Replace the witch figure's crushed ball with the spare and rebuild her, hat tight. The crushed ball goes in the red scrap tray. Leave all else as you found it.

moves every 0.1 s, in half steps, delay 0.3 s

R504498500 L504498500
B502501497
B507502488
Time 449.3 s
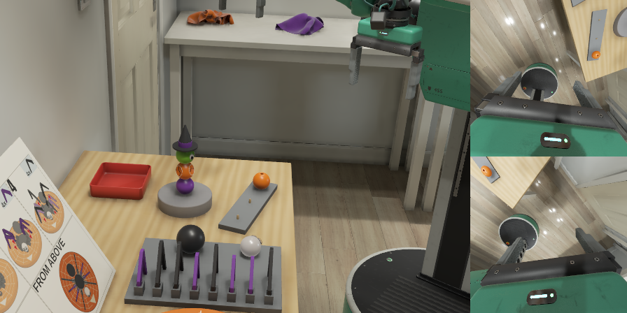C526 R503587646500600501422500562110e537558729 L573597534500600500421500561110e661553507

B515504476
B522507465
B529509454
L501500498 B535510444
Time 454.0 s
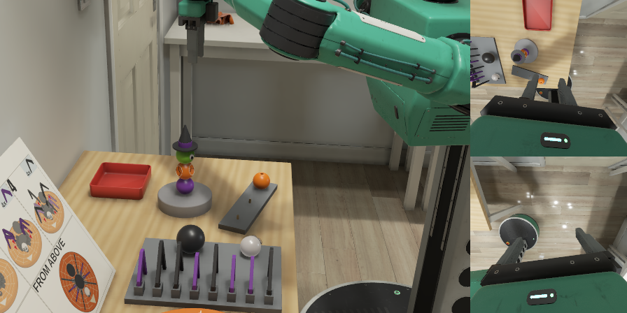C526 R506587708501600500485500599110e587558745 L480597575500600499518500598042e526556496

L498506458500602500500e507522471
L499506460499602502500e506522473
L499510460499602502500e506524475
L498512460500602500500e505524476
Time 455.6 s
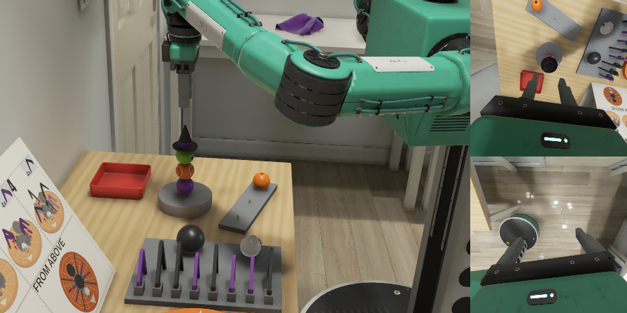C526 R506587708501600500485500599110e587558745 L476613546500600500490500401042e532576474

L502504499502516501500
hold
L503498497499500502500
L502498499
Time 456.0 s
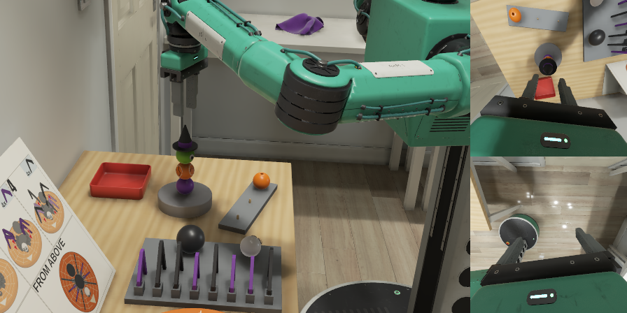C526 R506587708501600500485500599110e587558745 L476617545501600500456500410042e532579473

L502498499500500500500
hold
hold
hold
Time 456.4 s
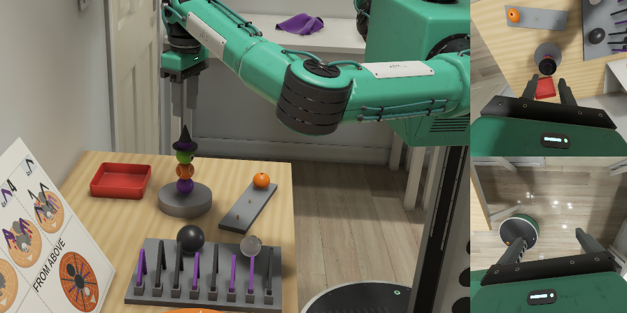C526 R506587708501600500485500599110e587558745 L476617545500600500455500410042e532579473

hold
L505498497
hold
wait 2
L502508501500504500500
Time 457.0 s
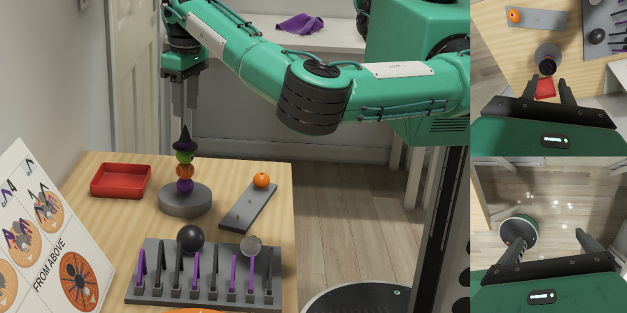C526 R506587708501600500485500599110e587558745 L477617545500600500455500411042e532579473

L502518501500508500500
L504534501500510500500
L504546501500514500500
L502552499500514500500
L502550499500512500500
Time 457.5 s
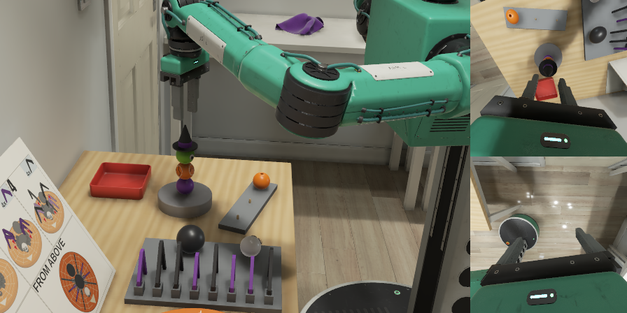C526 R506587708501600500485500599110e587558745 L477619545500600500452500412042e532580473

L502540499502508501500
L502530499501506502500
L502522499
L502516499
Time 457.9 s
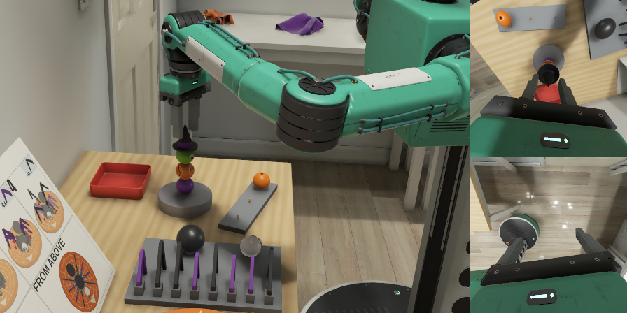C526 R506587708501600500485500599110e587558745 L477629546501600500445500417042e532586472

hold
hold
hold
hold
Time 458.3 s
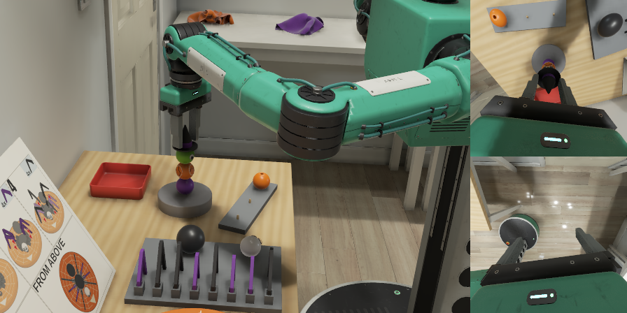C526 R506587708501600500485500599110e587558745 L477635546500600500443500418042e533589472

hold
hold
L500498500500500500478
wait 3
L502500499500496500500
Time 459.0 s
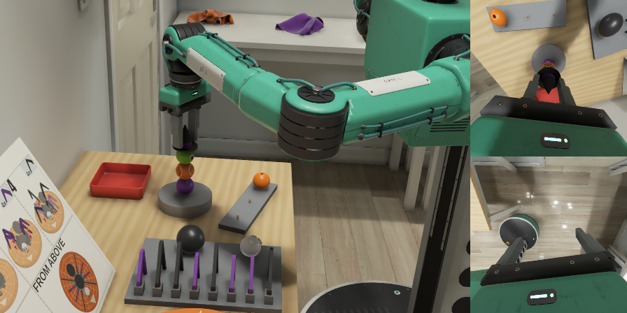C526 R506587708501600500485500599110e587558745 L476635546500600500443500418029e533589472

L502500499500474500492e496496505
L502502499500446500500
L502504499500420500500
L502504499501402498500e496504505
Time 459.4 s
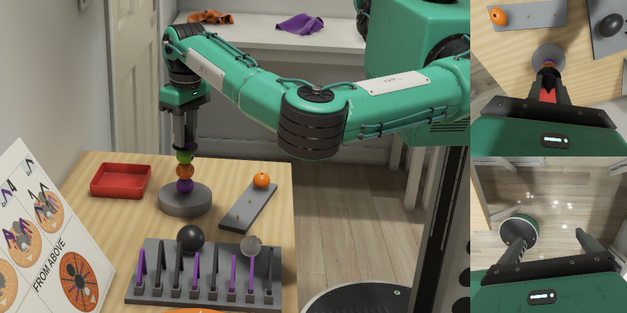C526 R506587708501600500485500599110e587558745 L476635546500600500445500416027e532589472

L502504499501394498500
L502504499500392500500
L502504499500392500500e500500500
L502504499500392500500
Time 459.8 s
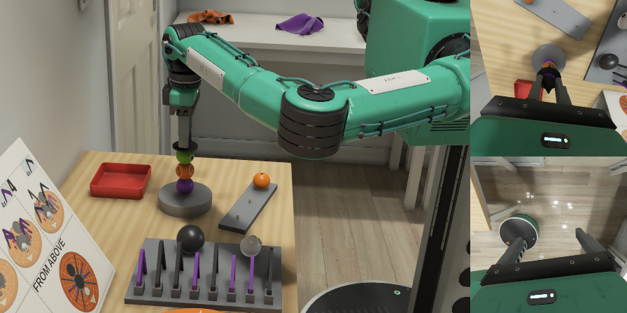C526 R506587708501600500485500599110e587558745 L476635546500600500493500400027e532589472

L502504499500392500500
L502504499502392501500
L502504499502392501500e500502500
L502504499500392500500
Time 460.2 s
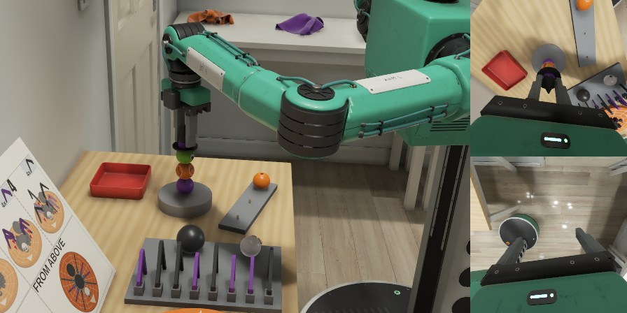C526 R506587708501600500485500599110e587558745 L476635546500600500573500432027e532589472

L502504499500390500500
L502504499502390499500
L502504499502392499500e500504500
L502504499500392500500
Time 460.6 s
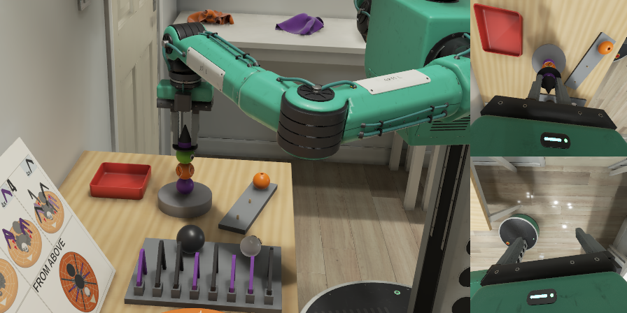C526 R506587708501600500485500599110e587558745 L476635546500600499600500504027e532589472

L502504499500392500500
L502504499501392498500e500502500
L502504499501392498500
L502504499500392500500
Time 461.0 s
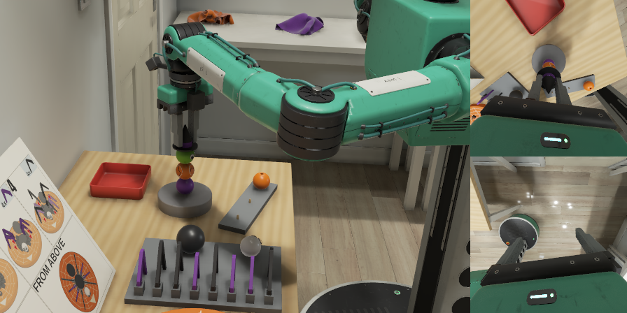C526 R506587708501600500485500599110e587558745 L476635546500600500567500574027e532589472

L502504499500392500500
L502504499502392501500
L502504499502392501500e500500500
L502504499500392500500
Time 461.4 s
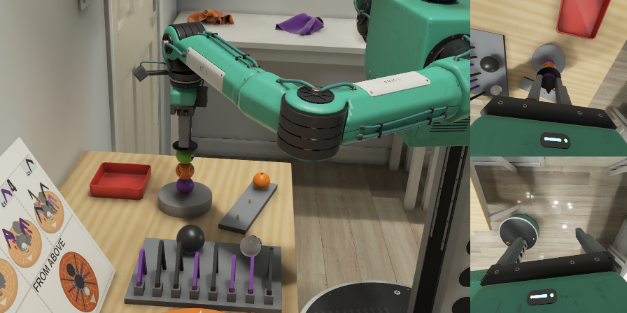C526 R506587708501600500485500599110e587558745 L476635546500600499494501600027e532590472

L502504499500392500500
L502502499502390501500
L502502499502390501500e500504500
L502502499502396501500
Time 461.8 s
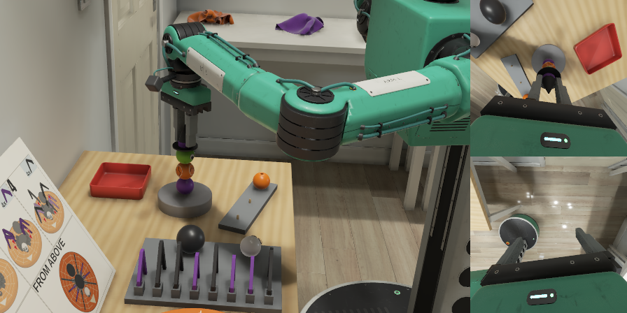C526 R506587708501600500485500599110e587558745 L476635546500600499432500573027e532590472

L502500499500410500500
L502498499500430500511
L502498499502460501500
L502498499502486501500
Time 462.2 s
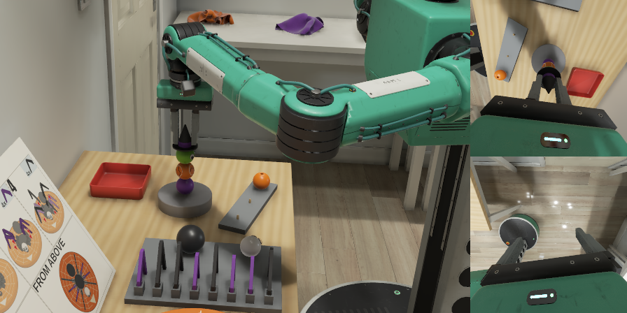C526 R506587708501600500485500599110e587558745 L476635546500600500400500496027e532590472

L502498499500498500500
L502498499500504500500
L502498499500526500500
L502498499500554500500e500496500
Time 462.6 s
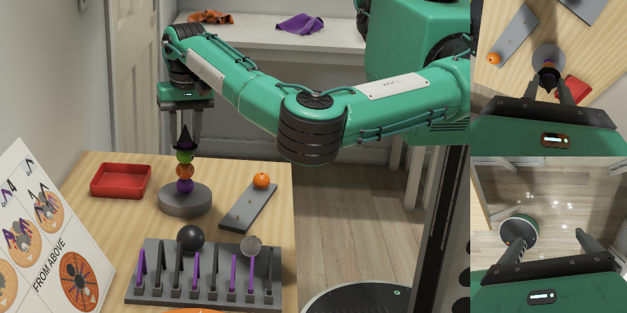C526 R506587708501600500485500599110e587558745 L476635546500600500404500471038e532591472

L502498499500580500500
L501496498499598502500
L502496499500606500500e500496500
L502498499500608500500
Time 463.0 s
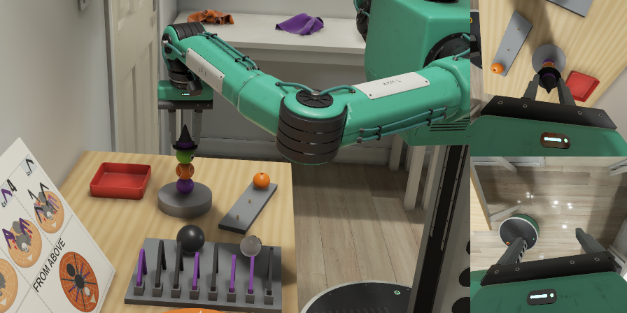C526 R506587708501600500485500599110e587558745 L476635546500600500400500497038e532591472

L502498499500608500500
L502498499500608500500e500496500
L502498499500608500500
L502498499500608500500
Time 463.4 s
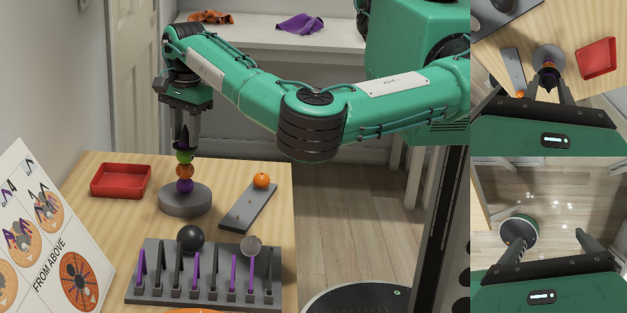C526 R506587708501600500485500599110e587558745 L476634546500600500426500568038e532590472

L502498499500608500500
L502498499500608500500e500496500
L502498499500608500500
L502498499500606500500
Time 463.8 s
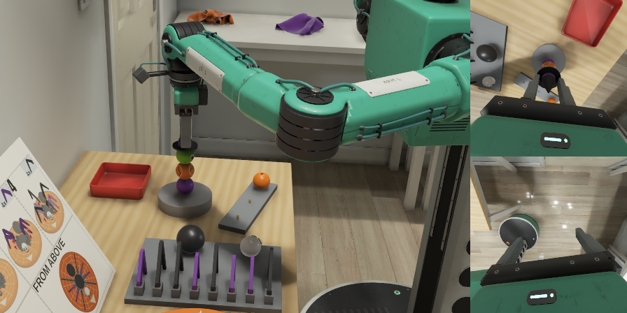C526 R506587708501600500485500599110e587558745 L476634546500600500496500600038e532590472

L502500499500608500500
L501500498500608500500e500496500
L502498499502608501500
L502496499501608502500
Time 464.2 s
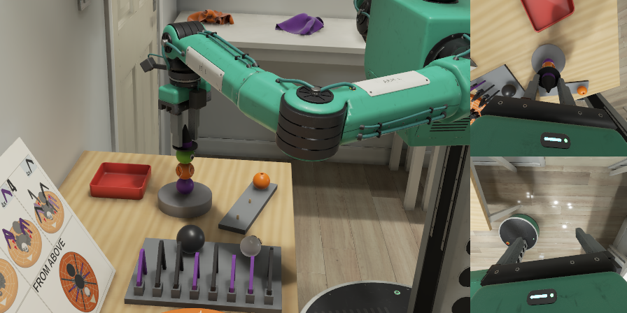C526 R506587708501600500485500599110e587558745 L477634546501600500568500573038e532590473

L503500497499608502500
L503500497500608500500e496498505
L502498499500608500500
L502498499499608502500
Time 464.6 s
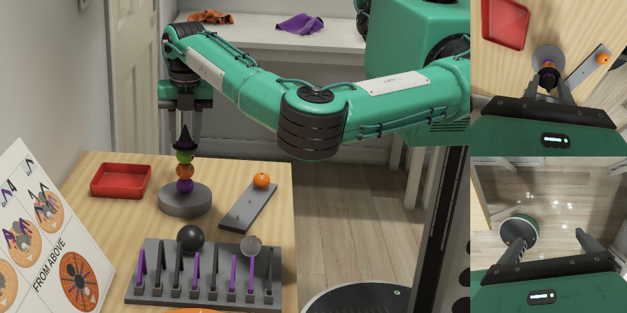C526 R506587708501600500485500599110e587558745 L476634546500600500600500502038e532589472

L502500499499608502500e500500500
L502498499500608500500
L502498499500606500500
L502500499500606500500e500498500
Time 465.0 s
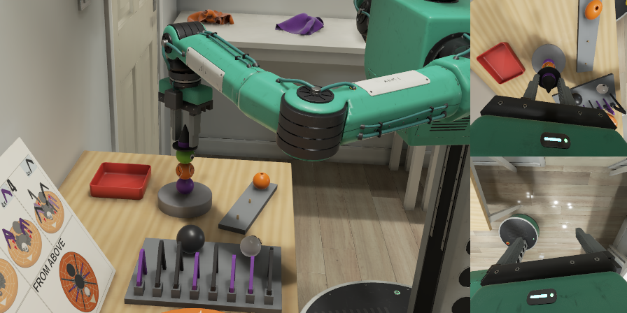C526 R506587708501600500485500599110e587558745 L477635546500600500572500430038e532589472

L502500499500608500500
L501498498500606500500
L502498499500590500500
L502498499500570500500
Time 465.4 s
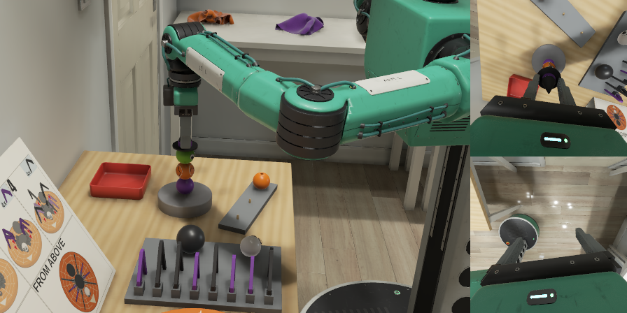C526 R506587708501600500485500599110e587558745 L477635546500600500511500401038e532589472

L502500499502540501500e500498500
L502500499502514501500
hold
hold
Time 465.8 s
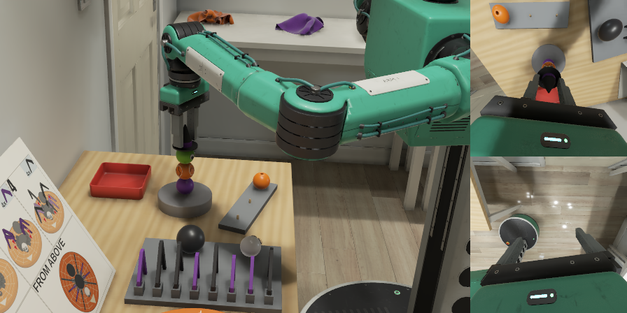C526 R506587708501600500485500599110e587558745 L476635546501600499445500417038e532589473

L502498499500500500482
hold
hold
hold
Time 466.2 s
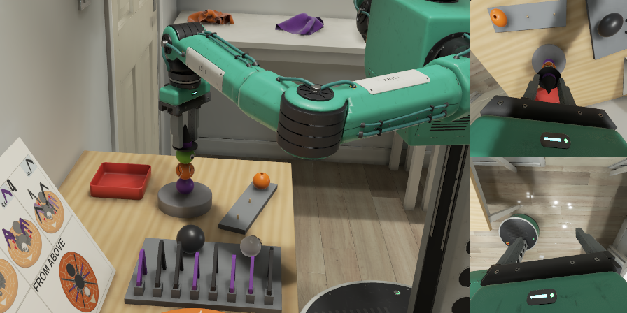C526 R506587708501600500485500599110e587558745 L476635546500600500443500418038e532589472

L502498499500494500492
L502500499500472500500
L502500499500448500500
L502502499500422500500
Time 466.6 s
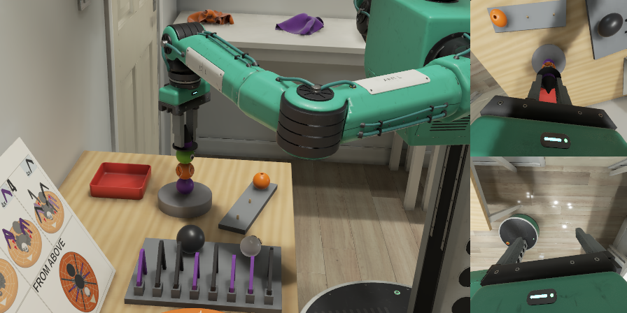C526 R506587708501600500485500599110e587558745 L476635546501600500443500418028e532589472

L502502499500402500500e500502500
L502502499500394500500
L502502499500392500500
L502502499500392500500e496502505
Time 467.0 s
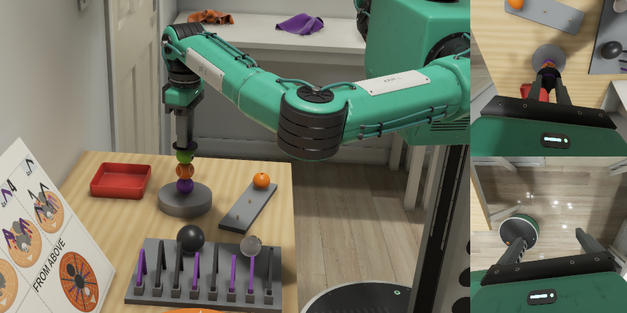C526 R506587708501600500485500599110e587558745 L476635546500600500484500401028e532589472

L502502499500392500500
L502502499500392500500
L502502499501392498500e496502505
L502502499501392498500
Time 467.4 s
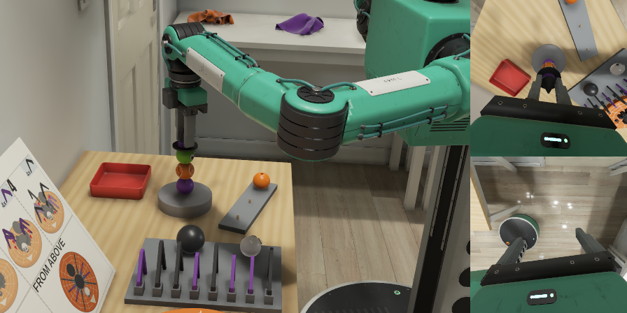C526 R506587708501600500485500599110e587558745 L476635546500600500559500419028e532589472

L502502499500392500500
L502502499500392500500e496502505
L502502499501392498500
L502502499501392498500
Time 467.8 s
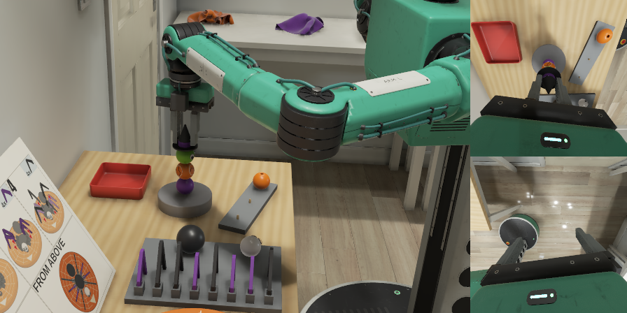C526 R506587708501600500485500599110e587558745 L476635546500600500597500475028e532590472

L502502499501392498500e496502505
L502502499501392498500
L502502499501392498500
L502502499500392500500e500500500
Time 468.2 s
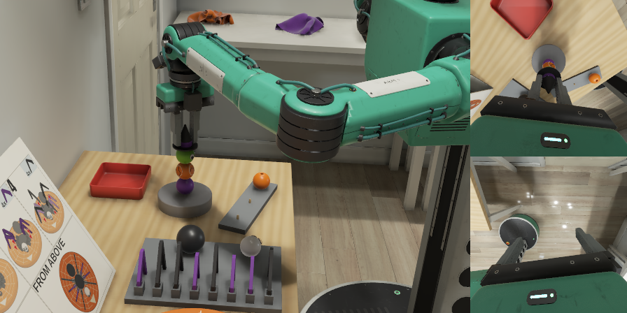C526 R506587708501600500485500599110e587558745 L476635546500600500580500559028e532590472

L502502499500392500500
L502502499500392500500
L502502499500392500500
L502502499502392501500e500500500
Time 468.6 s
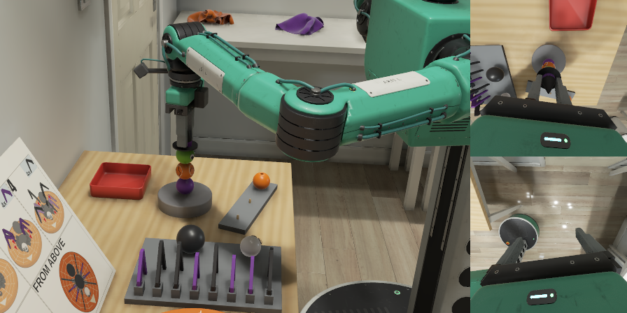C526 R506587708501600500485500599110e587558745 L476635546500600499514501599028e532590473

L502502499500392500500
L502502499500392500500
L502502499500392500500
L502500499500392500500
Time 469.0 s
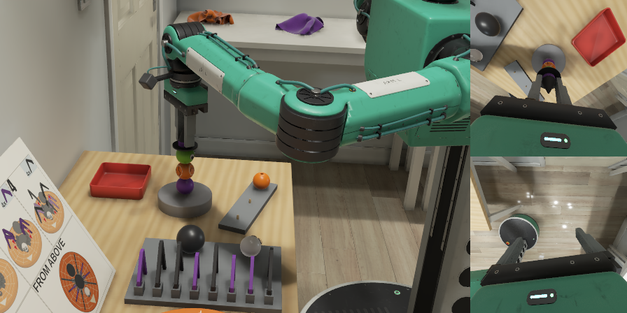C526 R506587708501600500485500599110e587558745 L476635546500600500448500585028e532590473

L502500499500394500500e500498500
L502498499500410500500
L502496499500430500510
L502496499500460500500
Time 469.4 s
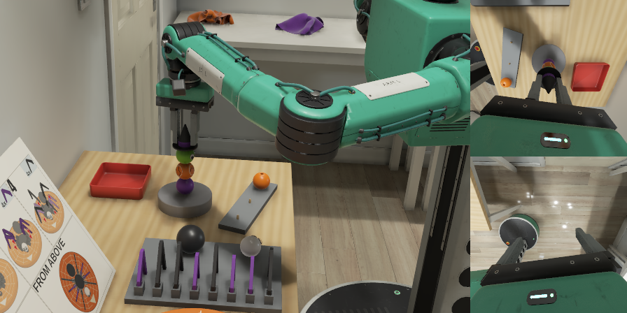C526 R506587708501600500485500599110e587558745 L476635546500600499401500513028e532591473

hold
hold
L502498499500504500500
L502498499500526500500
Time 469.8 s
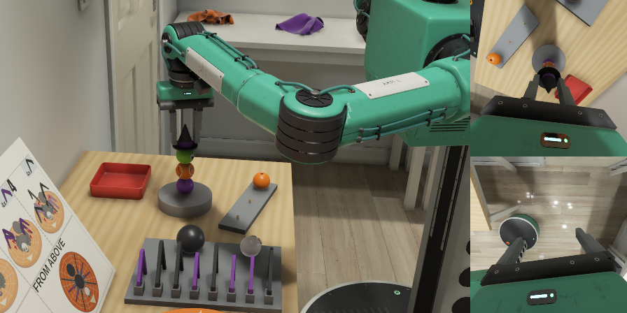C526 R506587708501600500485500599110e587558745 L476634546501600500404500471038e532591473

L502498499502554501500
L502498499502580501500
L501498496500598500500e500496500
L502498499500606500500
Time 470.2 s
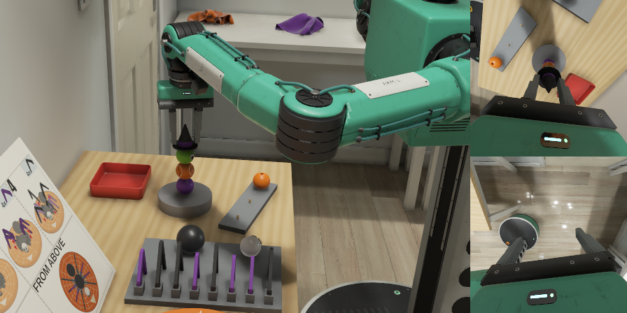C526 R506587708501600500485500599110e587558745 L476634546501600499401500483038e532591473

L502498499500608500500
L502498499500608500500e500494500
L502498499500608500500
L502498499502608501500
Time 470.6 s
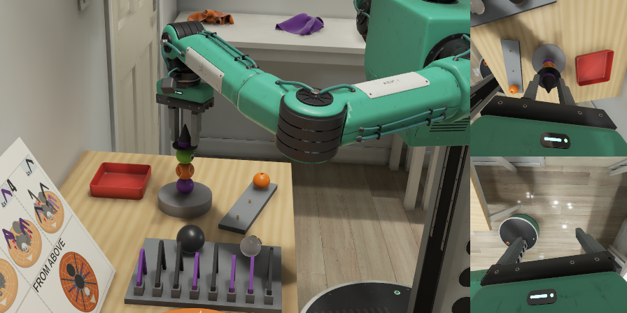C526 R506587708501600500485500599110e587558745 L476634546501600500414501552038e532590473

L502498499502608501500
L501498498500608500500
L502498499499606502500e496496505
L502500499500606500500
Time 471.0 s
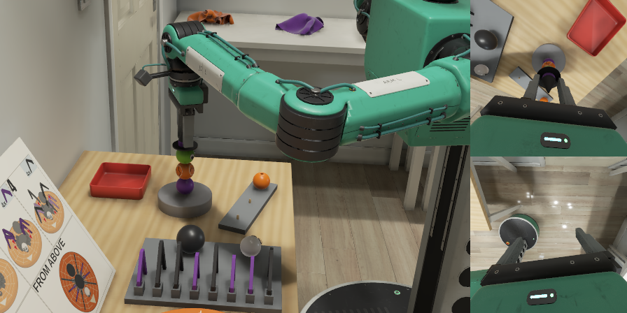C526 R506587708501600500485500599110e587558745 L477634546501600500467500595038e532590473

L502498499500608500500
L502498499500608500500e500498500
L502498499502608501500
L502498499500608500500
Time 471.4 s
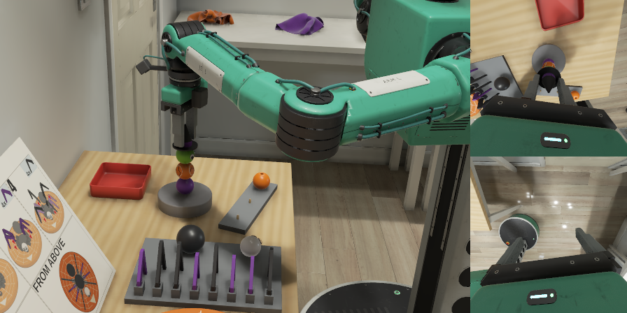C526 R506587708501600500485500599110e587558745 L476634546500600500544500590038e532590473

L502498499500608500500e500494500
L502498499500608500500
L503498497499608502500
L502500499500608500500
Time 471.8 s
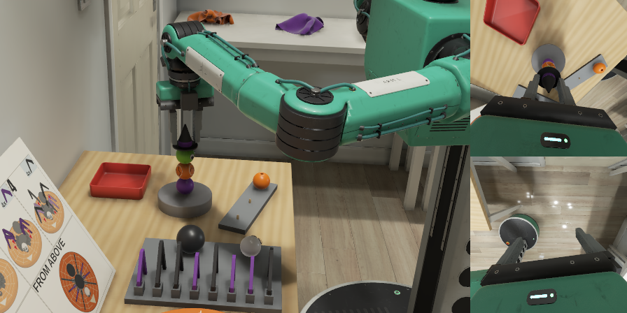C526 R506587708501600500485500599110e587558745 L476634546501600500598499522038e532590473

L501498498502608501500
L502498499502608501500e500498500
L502500499500608500500
L502498499499608502500
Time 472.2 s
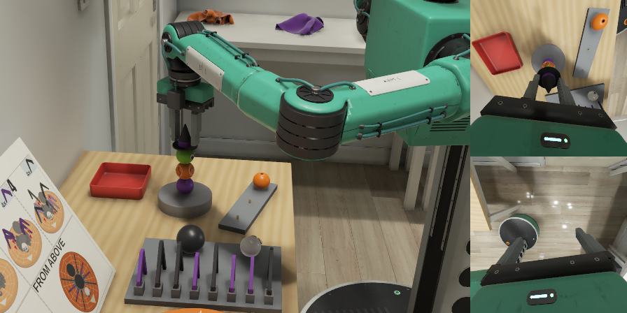C526 R506587708501600500485500599110e587558745 L476634546501600499584499446038e532589473

L502500499500606500500e500500500
L502498499500606500500
L502498499500604500500
L502500499502590501500
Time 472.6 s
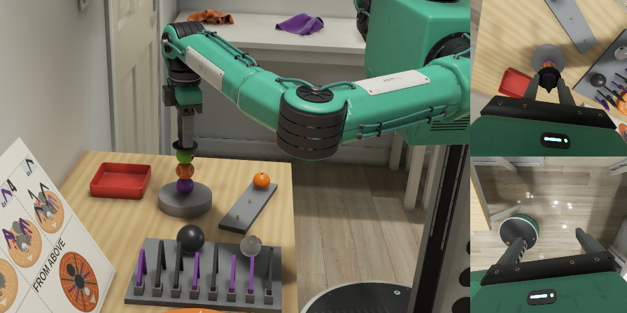C526 R506587708501600500485500599110e587558746 L476634546500600499520499402038e532589473

L502500499502570501500e500500500
L503500497500540500500
hold
L502498499500502500500
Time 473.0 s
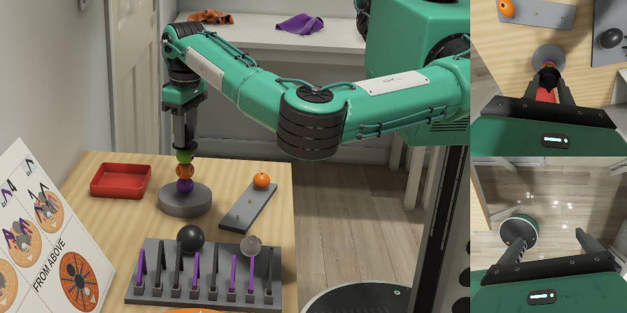C526 R506587708501600500485500599110e587558745 L476634546501600500453500412038e532589473

hold
L502498499500500500482
hold
hold
hold
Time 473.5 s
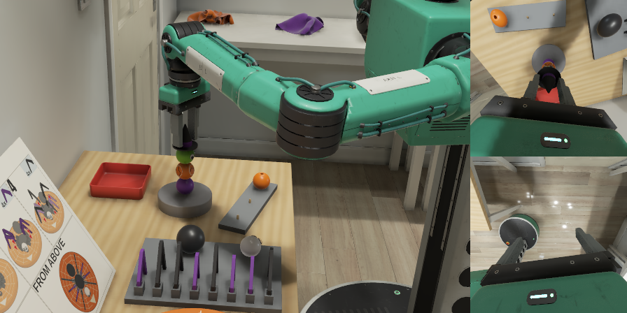C526 R506587708501600500485500599110e587558745 L476634546501600500443500418038e532589472

L502500499500496500500
L502500499500474500500
L502502499500446500500
L502502499500420500500e500502500
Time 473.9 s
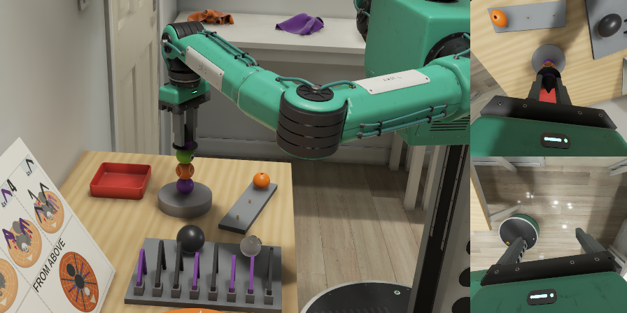C526 R506587708501600500485500599110e587558745 L476634546501600499443500418027e532589473

L502504499499402502500
L502504499499394502500
L502504499500392500500e500500500
L502504499500392500500
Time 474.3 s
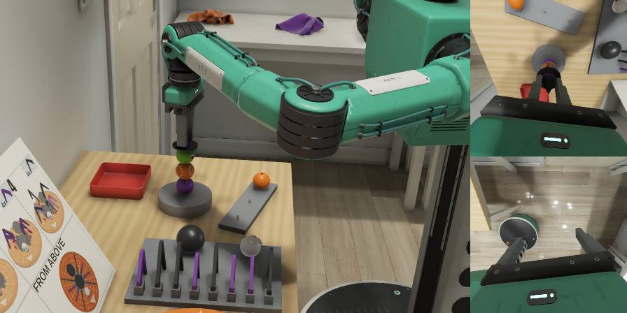C526 R506587708501600500485500599110e587558745 L476634546501600500484500401027e532589473

L502504499500392500500
L502504499500390500500
L502504499500390500500e496502505
L502504499500392500500
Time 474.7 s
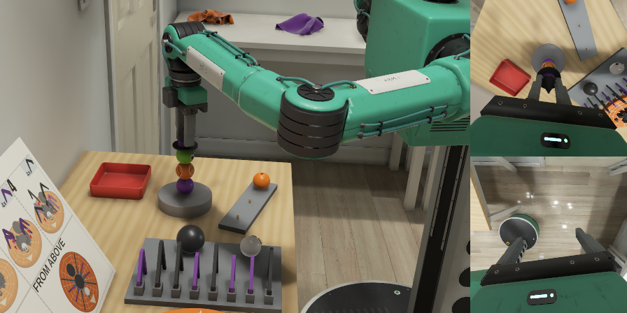C526 R506587708501600500485500599110e587558745 L476634546500600499558500419027e532589472

L502504499500392500500
L502504499500392500500
L502504499500392500500e500500500
L502504499500392500500
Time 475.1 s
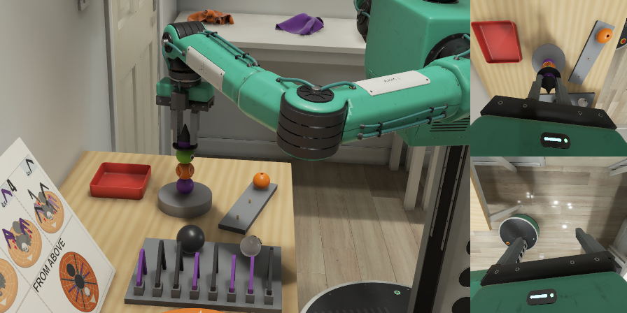C526 R506587708501600500485500599110e587558745 L476634546500600499597500475027e532589473

L502504499500390500500
L502504499500390500500
L502504499500392500500e500502500
L502504499500392500500
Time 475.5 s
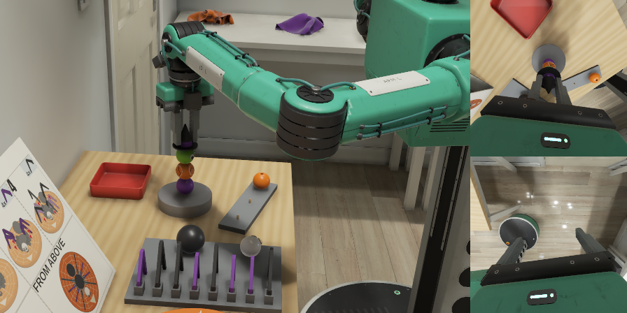C526 R506587708501600500485500599110e587558745 L476634546500600499580500559027e532589473

L502504499500392500500
L502504499500392500500
L502504499500392500500e499506502
L502504499500390500500
